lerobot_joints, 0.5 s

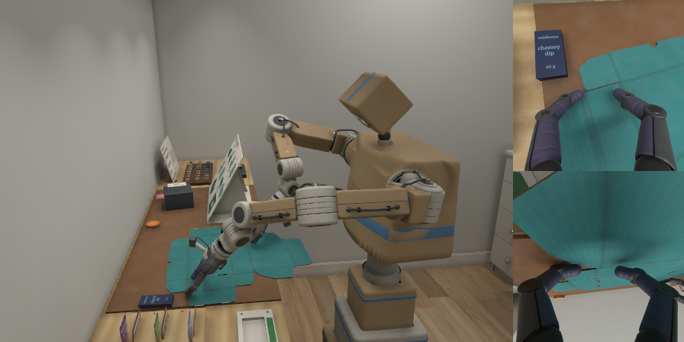R joints 109 12 -120 123 -63 -38 109, 442 -123 13, 62 12 -77, -2 99 14, 45, tips 0 -32 131, 0 30 131. L joints 101 19 -118 73 -35 -6 -132, 631 147 25, 58 -25 -77, -22 -96 14, 44, tips 0 31 146, 0 -30 147. Torso joints 463. Base. Camera 514 1204 693, -7 -95 -30, -100 8 -3
{"right_j1.pos": 109.2, "right_j2.pos": 12.4, "right_j3.pos": -120.3, "right_j4.pos": 122.8, "right_j5.pos": -62.9, "right_j6.pos": -38.4, "right_j7.pos": 109.0, "right_grip.pos": 36, "right_thumb_x.pos": 0.0, "right_thumb_y.pos": -32.0, "right_thumb_z.pos": 131.3, "right_index_x.pos": 0.0, "right_index_y.pos": 30.0, "right_index_z.pos": 130.6, "left_j1.pos": 101.3, "left_j2.pos": 18.7, "left_j3.pos": -118.5, "left_j4.pos": 72.6, "left_j5.pos": -35.1, "left_j6.pos": -6.4, "left_j7.pos": -132.4, "left_grip.pos": 35, "left_thumb_x.pos": 0.0, "left_thumb_y.pos": 30.8, "left_thumb_z.pos": 146.1, "left_index_x.pos": 0.0, "left_index_y.pos": -30.2, "left_index_z.pos": 146.7, "t1.pos": 462.7, "forward.pos": 0.0, "left.pos": 0.0, "turn_left.pos": 0.0}

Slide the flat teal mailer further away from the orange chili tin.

{"right_j1.pos": 109.0, "right_j2.pos": 12.4, "right_j3.pos": -120.3, "right_j4.pos": 122.8, "right_j5.pos": -62.7, "right_j6.pos": -38.6, "right_j7.pos": 109.1, "right_grip.pos": 35, "right_thumb_x.pos": 0.0, "right_thumb_y.pos": -31.6, "right_thumb_z.pos": 131.5, "right_index_x.pos": 0.0, "right_index_y.pos": 30.2, "right_index_z.pos": 130.7, "left_j1.pos": 101.3, "left_j2.pos": 18.8, "left_j3.pos": -118.5, "left_j4.pos": 72.7, "left_j5.pos": -35.3, "left_j6.pos": -6.3, "left_j7.pos": -132.3, "left_grip.pos": 38, "left_thumb_x.pos": 0.0, "left_thumb_y.pos": 30.8, "left_thumb_z.pos": 146.2, "left_index_x.pos": 0.0, "left_index_y.pos": -32.4, "left_index_z.pos": 146.8, "t1.pos": 462.5, "forward.pos": -16.1, "left.pos": 6.7, "turn_left.pos": 0.0}
